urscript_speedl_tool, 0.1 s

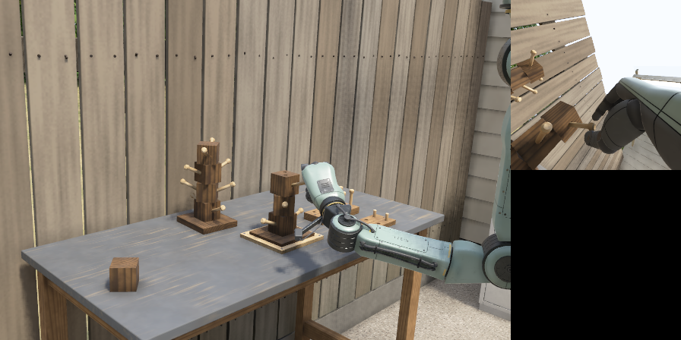R 157 380 1416, -6 26 96, -25 -94 24, 11, tips 19 34 149, 20 79 150, 8 50 85, -13 49 78. Camera 569, 1 24 97, 100 -4 0

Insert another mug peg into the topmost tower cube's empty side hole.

speedl(in_tool([-0.083, 0.001, -0.028, 0.19, -0.09, -0.31]), a=5)
rq_move(229)
set_thumb([0.000, 0.000, 0.000])
set_index([0.000, 0.000, 0.000])
set_middle([0.000, 0.000, 0.000])
set_ring([0.000, 0.000, 0.000])
